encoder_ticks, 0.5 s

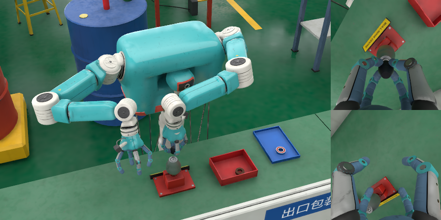R joints 67 74 -54 126 -107 87 64, 453 -289 221, 41 -3 -91, -91 -5 -41, 84, tips 0 -49 123, 49 0 123, 0 48 123, -48 0 123. L joints 105 5 -81 69 -77 83 169, 392 -121 191, -1 0 -100, 8 100 0, 22, tips 0 17 122, 17 0 122, 0 -19 123, -19 0 122. Torso joints 496. Base. Camera 1435 -474 1304, -73 23 -64, 32 95 -4
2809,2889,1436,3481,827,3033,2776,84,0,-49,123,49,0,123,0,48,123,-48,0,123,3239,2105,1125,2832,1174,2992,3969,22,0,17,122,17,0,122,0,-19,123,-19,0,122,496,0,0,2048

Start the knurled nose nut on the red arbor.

2697,3014,1464,3485,666,2911,2887,84,0,-49,123,49,0,124,0,49,124,-49,0,123,3224,2074,1108,2787,1160,2976,3964,8,0,-15,99,-25,0,85,2,23,86,20,0,88,503,0,0,2048
